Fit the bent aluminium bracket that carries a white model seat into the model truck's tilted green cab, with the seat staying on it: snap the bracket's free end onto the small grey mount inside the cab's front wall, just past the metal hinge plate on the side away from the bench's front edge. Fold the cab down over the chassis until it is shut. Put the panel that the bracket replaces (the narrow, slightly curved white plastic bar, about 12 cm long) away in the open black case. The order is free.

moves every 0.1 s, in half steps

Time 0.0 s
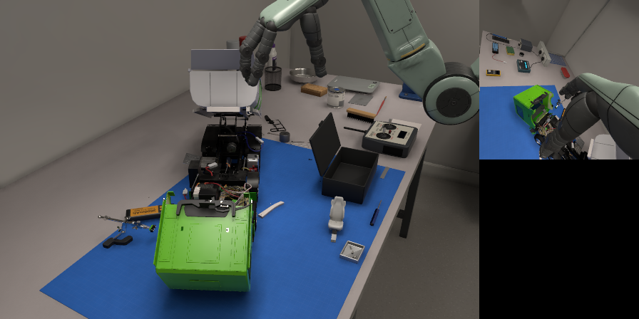C530 R521564444500600500403500475115t519487648i527625649m505626650r484626645e599575441

hold
R500504500
R500518500e500518500
R500534500e500534500
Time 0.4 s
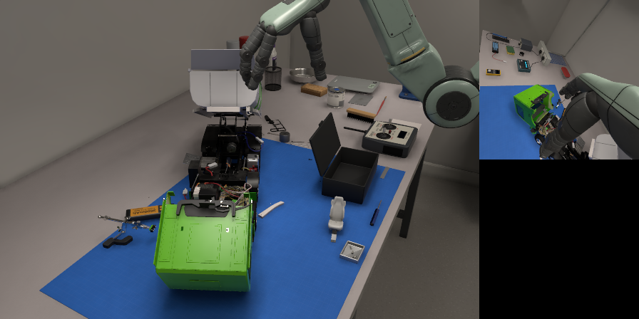C530 R521567444500600500403500475115t519487648i527625649m505626650r484626645e599577441

R500546500e502544500
R500548500e504546498
R500544500e502544500
R500540500e500540500
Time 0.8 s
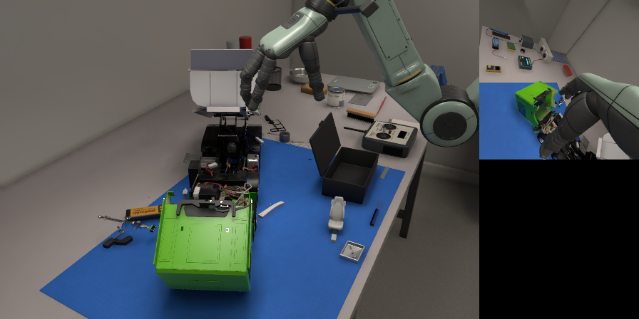C530 R521577444500600500403500475115t519487648i527625649m505626650r484626645e599587441

R500538500e500538500
R500534500e498536500
R500524500e494530502
R500510500
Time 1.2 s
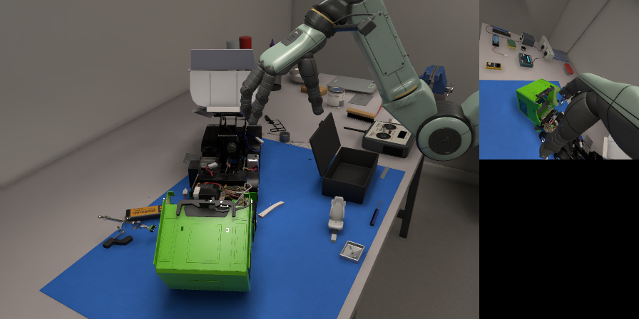C530 R521584444500600500403500475115t519487648i527625649m505626650r484626645e599594441

hold
hold
R502502498
hold
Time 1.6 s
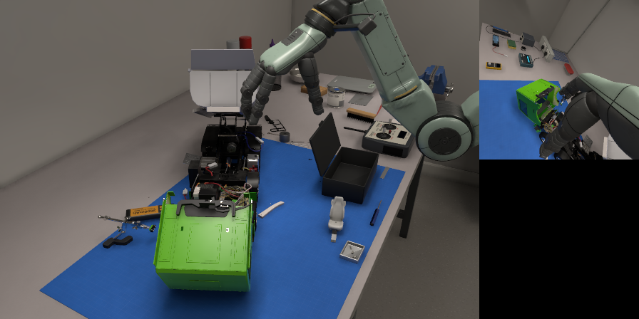C530 R521584444500600500403500475115t519487648i527625649m505626650r484626645e599595441

R502506502t500502501i500498501m500498500r500498500
R511520511498506500500t500505501i500495501m500494500r500495500
R523536519496512500500t500508501i500492501m500491500r500491500
R534556530492518500500t500510500i500490500m500490500r500490500
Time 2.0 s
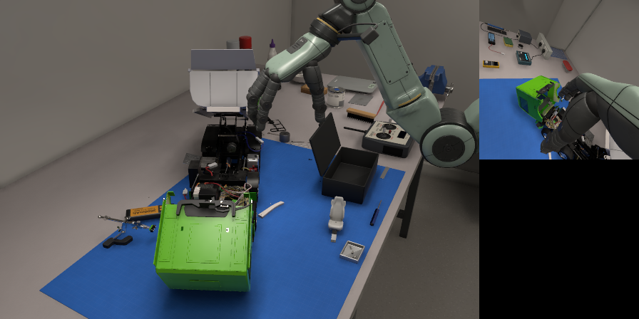C530 R524590447500600498402499481105t520494649i527618650m505618650r484619645e602599442

R542572539492522502500t500510500i500490500m500490500r500489500
R546578541492522502500t500511500i500490500m500489500r500489500
R548578541490522499500t500511500i500490500m500489500r500489500
R548578541490522499500t500511500i500490500m500489500r500490500
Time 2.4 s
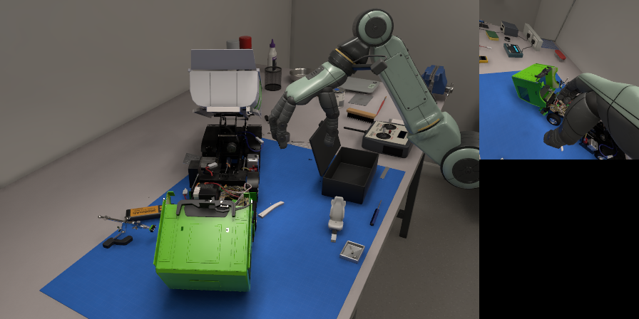C530 R534607456498600490400498499078t520508649i527604650m505605650r484605645e617613443

R546578541492524500500t500511500i500490500m500489500r500490500
R546578541492524500500t499500500i500501500m500499500r500495500
R546578541492522500500t500504500i500498500m500499500r500495500
R546578539492522500500t500499500i500498500m500498500r500499500
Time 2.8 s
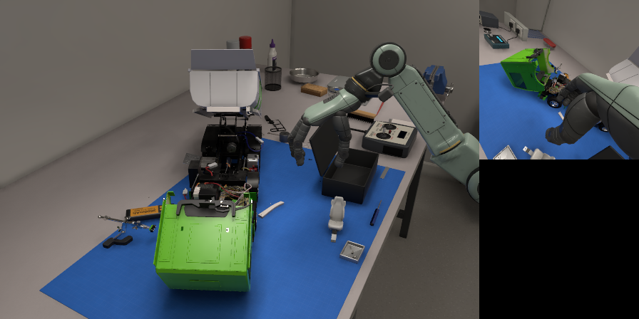C530 R545624465495599484401498517067t519514649i527600650m505600650r484597645e633624441

R548578539492524500500t500504500m500495500r500497500
R548576541492522500500t500504500i500495500m500495500
R548574541492520502500i500498500m500499500r500498500
R550574543492520502500t501509499i500495499m500498499
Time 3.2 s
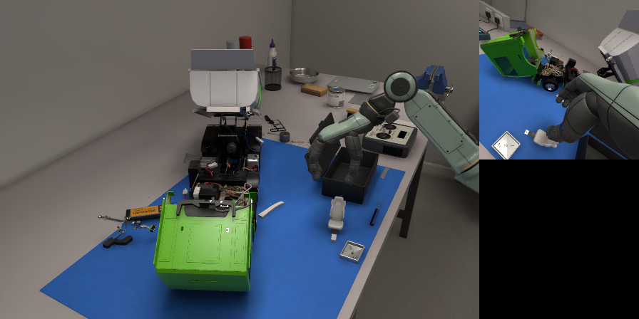C530 R555641474491597478406499533058t520518649i527595650m505595650r484595645e648631438

R550570543494518500500t500501500i500499500m500499500
R540554534496514498500t500503500i500497500m500498500
R529536524498508500500t499497500i500501500m500500501
R513518511500504500500t500498500
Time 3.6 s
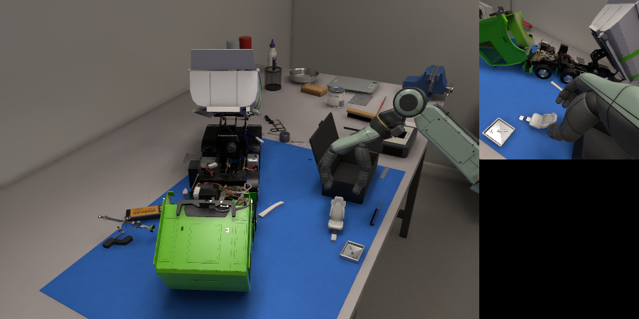C530 R563652480489596476409500542054t519520648i527593650m505594650r484595645e657634435

hold
hold
hold
R500502498
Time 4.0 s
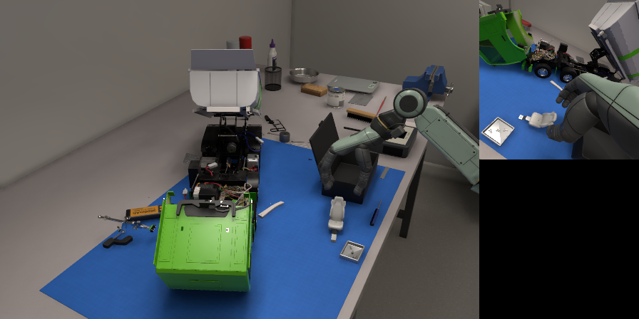C530 R563652480490597476409501542056t520519649i527594650m505594650r484595645e657635434

R498512496
R496524494
R496538492
R495546490
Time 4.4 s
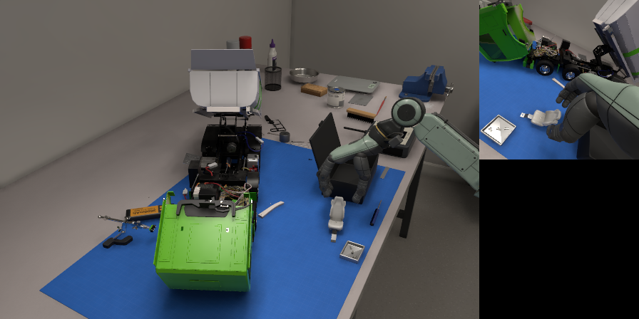C530 R563659479490597476409501542056t520519649i527594650m505594650r484595645e659635433

R495546488
R497540490
R497534490
R496526492
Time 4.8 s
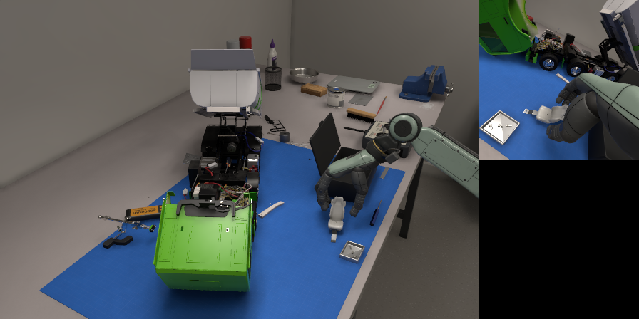C530 R561667476490597476409501542056t520519649i527594650m505594650r484595645e661636430

R500516496
hold
hold
hold
Rt501508501i501497501
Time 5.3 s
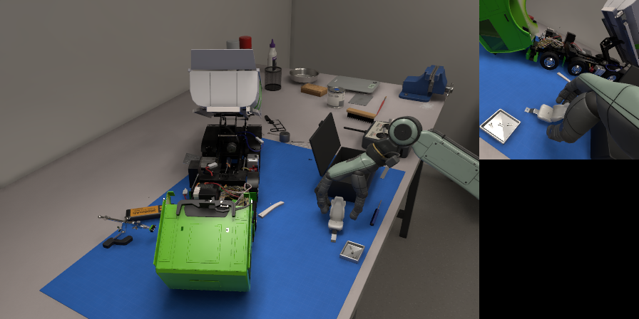C530 R562669476490597476409501542056t520519649i527594650m505594650r484595645e662636429

Ri502497501
Rt501509500
Rt501509500i500497501
hold
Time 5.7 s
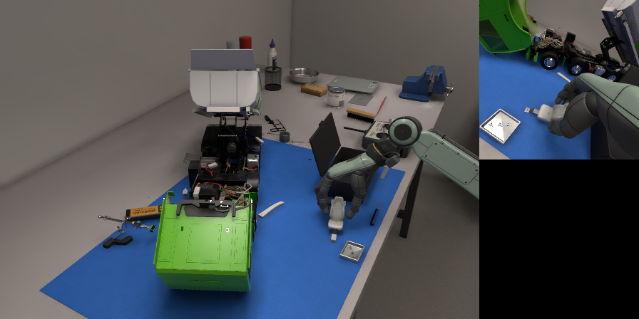C530 R562668476490597476409501542043t521530649i529590651m505594650r484595645e662636429

Rt500504500i500497501
Ri500497501
hold
Ri500497500
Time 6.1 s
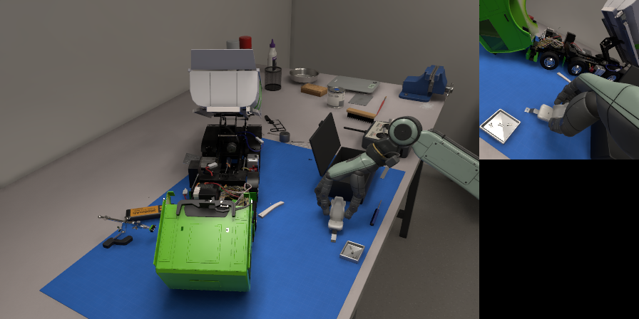C530 R562668476490597476409501542039t521533649i528587652m505594650r484595645e662636429

Ri500496500
Ri500496500
Ri499496500
Ri499495499
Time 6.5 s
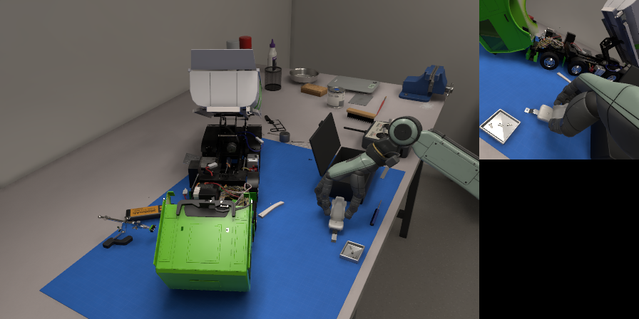C530 R562668476490597476409501542038t521532649i528584653m505594650r484595645e662636429

Rt499499499
R500500500t499498499
hold
Rt500503499
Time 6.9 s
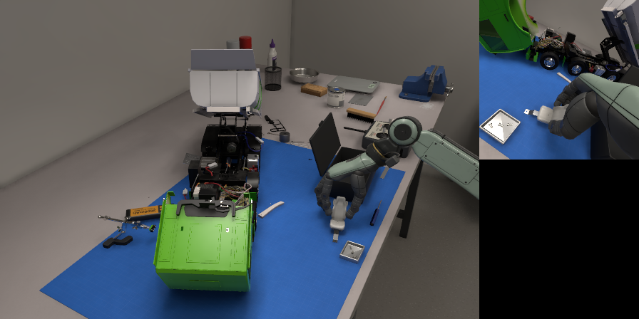C530 R562669476490597476409501542040t520529649i528581652m505594650r484595645e662636429

Rt500506499
hold
hold
hold
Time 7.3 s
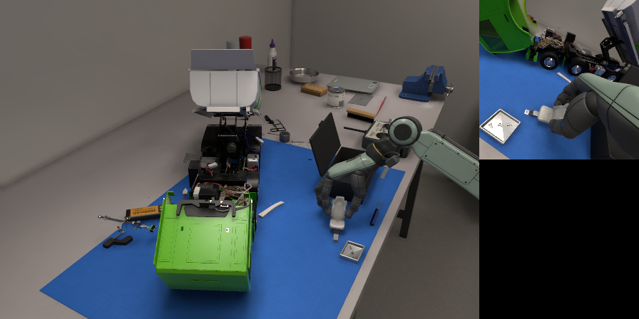C530 R561668476490597476409501542038t519531648i528582652m505594650r484595645e662636429

Rt500502501i500503500
Rt500505501i500497500
hold
hold
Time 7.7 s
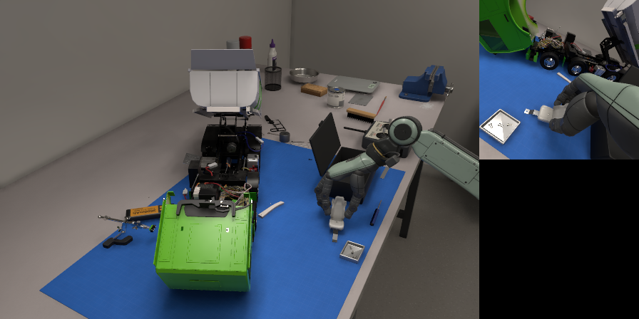C530 R562668476490597476409501542037t519533650i528583652m505594650r484595645e662636429

hold
hold
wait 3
R496492496506498498500
R492482494516498495500
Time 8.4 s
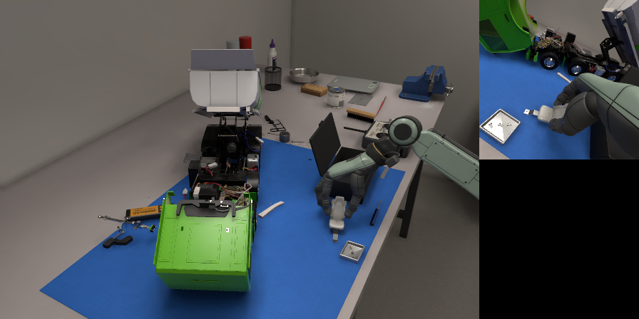C530 R561668476490597478409500541037t519533650i528583653m505594650r484595645e661636429

R485474487524498493500
R479470481531498492500
R473470476533496492500
R470474474533494492500
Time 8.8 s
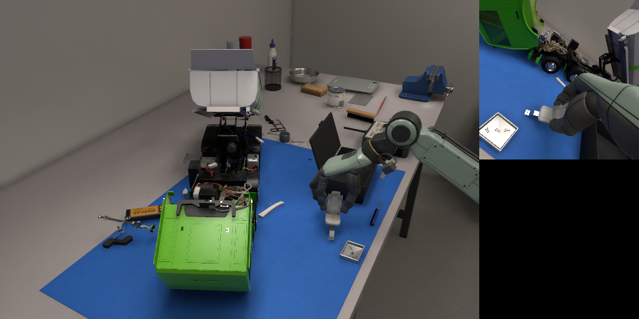C530 R557662473497600500408497539037t519533650i528583653m505594650r484595645e659636427

R468478474533494492500
R466478474533496492500
R466480474535496492500
R466484472535494492500
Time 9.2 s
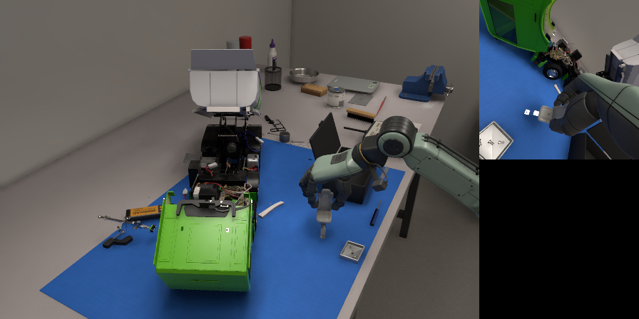C530 R550657469503597526407494535037t519533650i528583653m505594650r484595645e654635424

R464490470532494494500
R462492470532494494500
R464494472532494494500
R464498472534494494500
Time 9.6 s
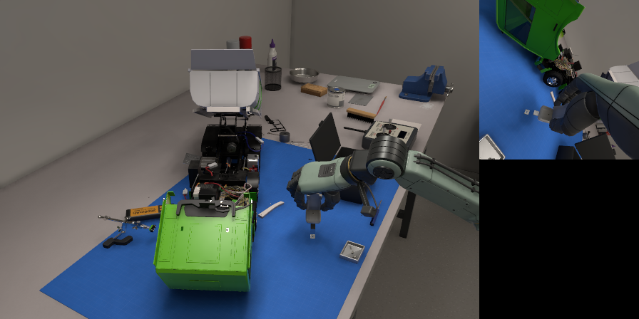C530 R542654464506587549405491529037t519533650i528583653m505594650r484595645e649634420

R464500472534494494500
R466504472532494494500
R470508474532494496500
R471510476534496496500
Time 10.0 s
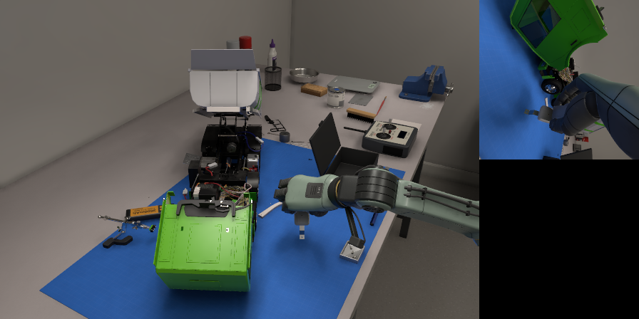C530 R534654459508570571403488522037t519533650i528583653m505594650r484595645e644633415

R473512478534496496500
R473512478530494496500
R481514475520496497500
R488514473
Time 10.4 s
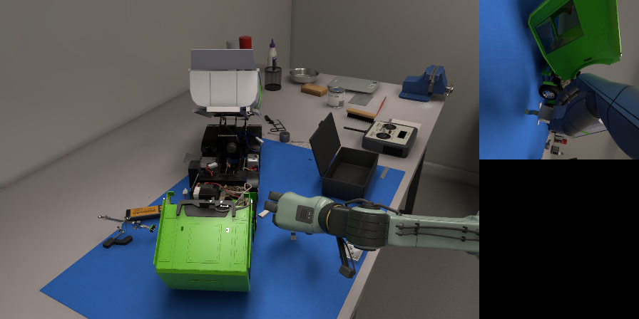C530 R529657454508553585402487517037t519533650i528583653m505594650r484595645e640631412

R492514471496498502500
R496514472488498501500
R500518472484500501500
R498518474482500501500
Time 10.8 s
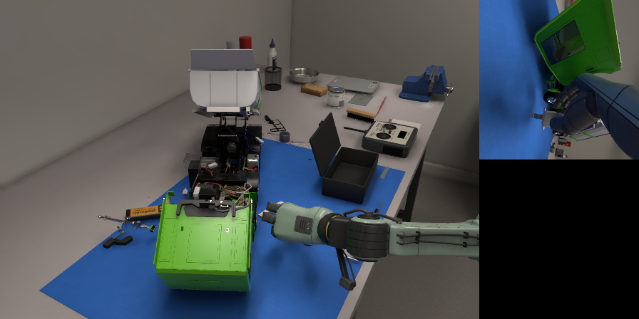C530 R527660447507558581402487517032t519536649i528580652m505594650r484595645e639630410

R497522476482500501500
R497520482486500501500
R498510492494500502500
R500500498
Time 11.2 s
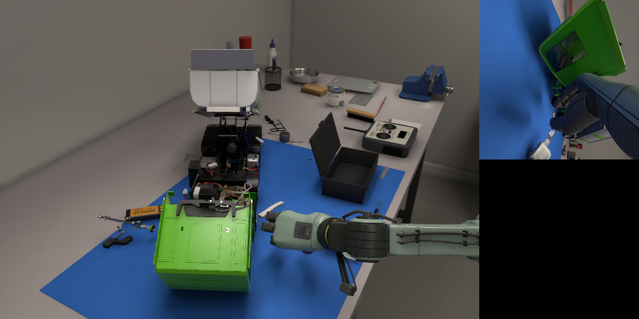C530 R527664443506566575402488518032t519536649i528580652m505594650r484595645e639630410

hold
R500500500
hold
hold
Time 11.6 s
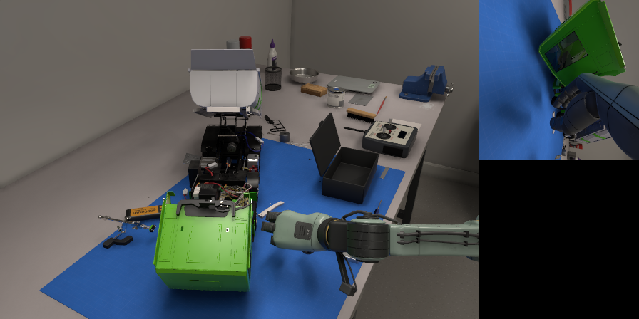C530 R527664443506566575402488518032t519536649i528580652m505594650r484595645e639630410

hold
R504494500496506504500
R508488500493512510500
R514482501489516513500
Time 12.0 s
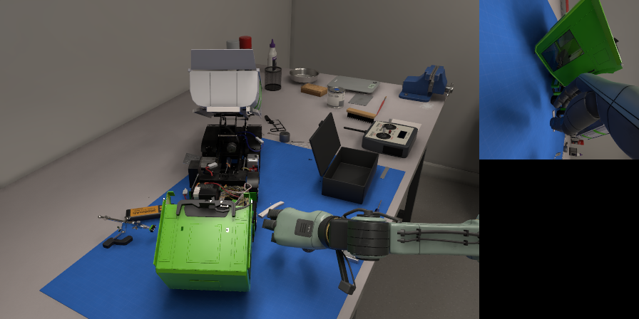C530 R527663443507568573404485523032t519536649i528580652m505594650r484595645e639630410

R518478501485522515500
R518474503485524517500
R518474503485524519500
R518478503485524517500
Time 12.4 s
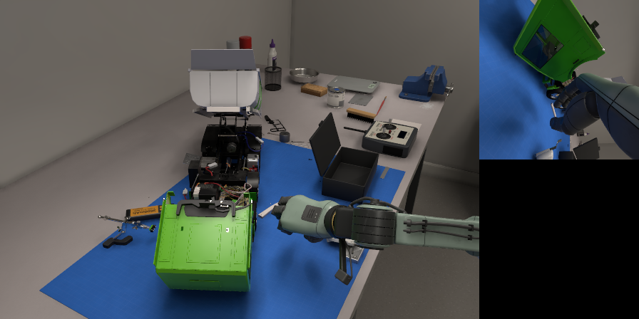C530 R532658443508577563412476541032t519536649i528580652m505594650r484595645e640631410

R518480505485524517500
R518482507485524517500
R517484509485526517500
R517486511485526517500
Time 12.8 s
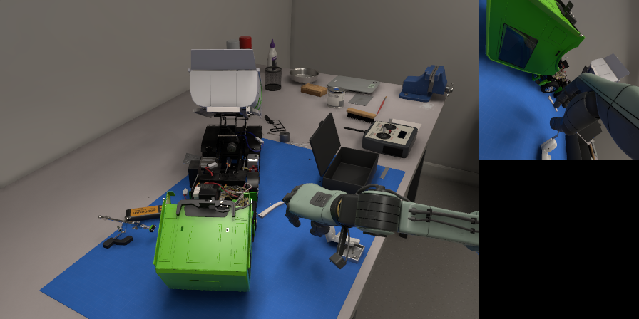C530 R536654444508585552425471560032t519536649i528580652m505594650r484595645e640631410

R517488511485524517500
R519490511485524517500
R519490513485524519500
R519490513485524517500
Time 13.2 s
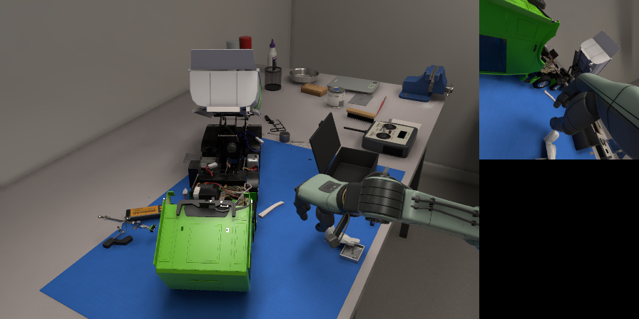C530 R540652446503592540443469576032t519536649i528580652m505594650r484595645e641631412

R519490513485524517500
R517492513485524517500
R519492513483524517500
R519492513485524517500
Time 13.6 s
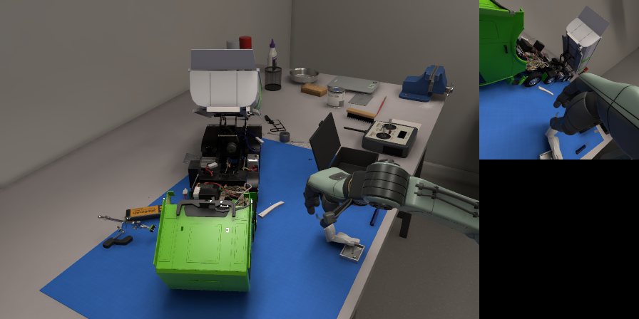C530 R544650449496596528462473589032t519536649i528580652m505594650r484595645e642632413

R519494513485524517500
R519496511485524517500
R521498513485524517500
R521502513485524517500
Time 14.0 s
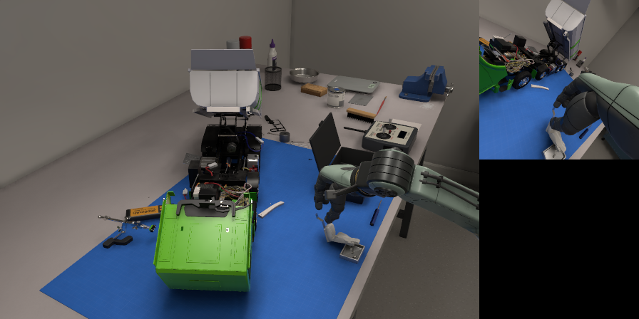C530 R548650451487598518483480597032t519536649i528580652m505594650r484595645e644633415

R521504511485524517500
R521504511485522519500
R523506513485524519500
R523508511483524517500
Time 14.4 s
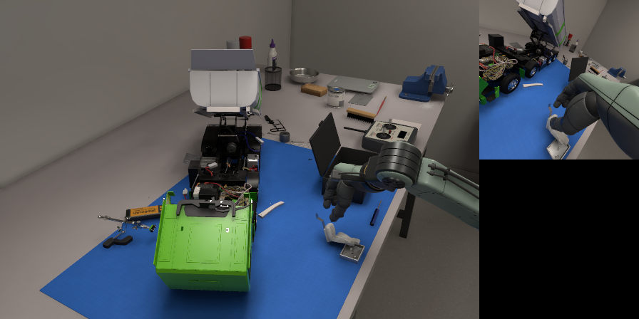C530 R552651453475596509504491600032t519536649i528580652m505594650r484595645e649634416

R521510511483524517500
R523512511485524517500
R523512511485524517500
R523510511485524517500
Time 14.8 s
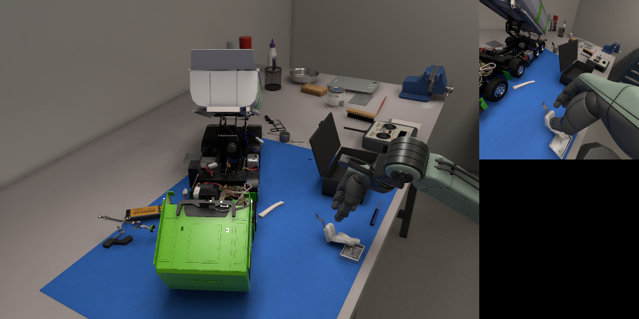C530 R557653456462593503522506597032t519536649i528580652m505594650r484595645e653635417

R523510509485524517500
R523512511485524517500
R523512511485522517500
R523514509485522517500
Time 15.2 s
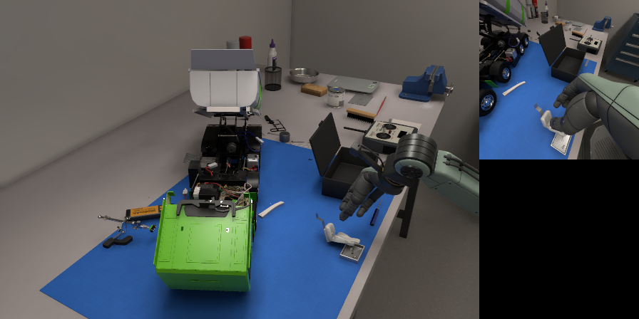C530 R561655458450587500538521590032t519536649i528580652m505594650r484595645e659637418

R521512509485522517500
R514506505491514510500
R504502502
R500500500500500500500
